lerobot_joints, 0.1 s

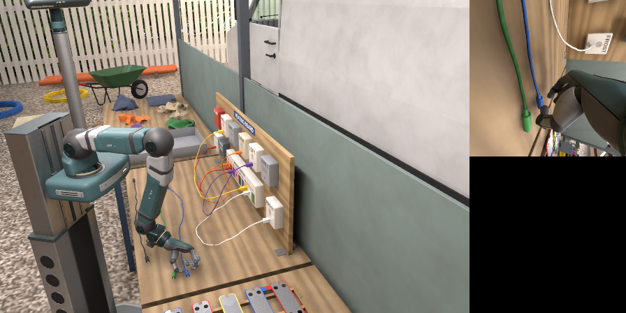R joints 8 76 127 -79 -59, 461 -75 17, 41 -58 -71, 81 58 0, 11, tips 18 29 106, 17 66 108, 7 44 74. Torso joints 768. Base. Camera 939 -1106 964, -24 88 -40, 97 25 -4
{"j1.pos": 7.6, "j2.pos": 76.1, "j3.pos": 127.1, "j4.pos": -78.7, "j5.pos": -59.1, "grip.pos": 12, "thumb_x.pos": 17.8, "thumb_y.pos": 28.5, "thumb_z.pos": 106.4, "index_x.pos": 17.4, "index_y.pos": 65.8, "index_z.pos": 107.9, "middle_x.pos": 6.7, "middle_y.pos": 43.5, "middle_z.pos": 74.5, "t1.pos": 767.9, "forward.pos": 0.0, "left.pos": 0.0, "turn_left.pos": 0.0}

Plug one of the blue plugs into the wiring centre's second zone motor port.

{"j1.pos": 7.6, "j2.pos": 78.4, "j3.pos": 125.0, "j4.pos": -79.3, "j5.pos": -58.6, "grip.pos": 12, "thumb_x.pos": 17.7, "thumb_y.pos": 28.4, "thumb_z.pos": 106.4, "index_x.pos": 17.8, "index_y.pos": 65.4, "index_z.pos": 107.9, "middle_x.pos": 6.7, "middle_y.pos": 43.5, "middle_z.pos": 74.6, "t1.pos": 767.8, "forward.pos": -0.1, "left.pos": 0.0, "turn_left.pos": 0.0}
